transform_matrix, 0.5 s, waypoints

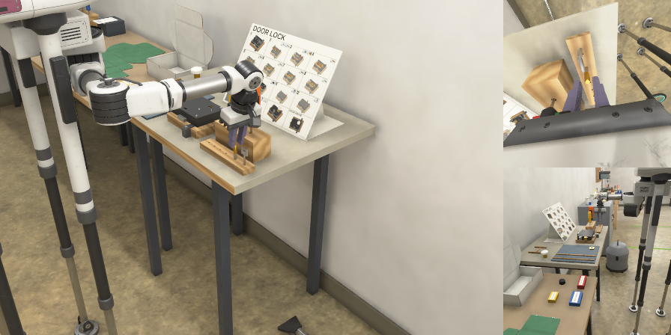R 519 -348 961, -1 25 -97, -100 -1 0, 21. Base. Camera -291 -1459 1691, 53 68 -51, 79 -62 0
matrix: 0.010 -1.000 -0.006 0.519 -0.968 -0.012 0.249 -0.348 -0.249 0.003 -0.968 0.961; gripper: 0.021
base: 0.000 0.000 0.000

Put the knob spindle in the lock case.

matrix: 0.011 -1.000 -0.005 0.518 -0.968 -0.012 0.249 -0.348 -0.249 0.003 -0.968 0.944
